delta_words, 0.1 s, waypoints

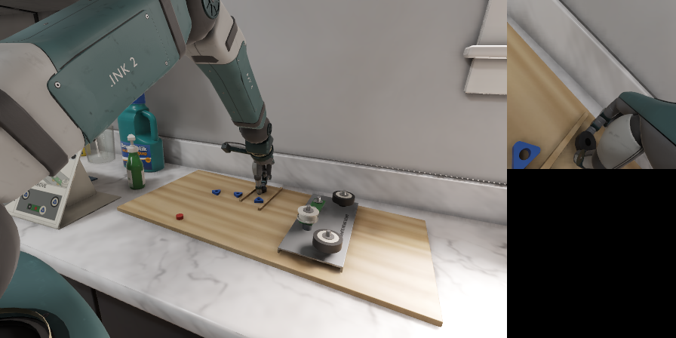R 36 334 767, 0 100 0, 36 0 93, 13, tips 15 27 124, 16 66 126, 6 44 67. Base. Camera 362, 1 34 94, 100 -3 0

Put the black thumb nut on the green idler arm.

R right 1 up 13 close 13t501511497i501490498m500500497 B501500500
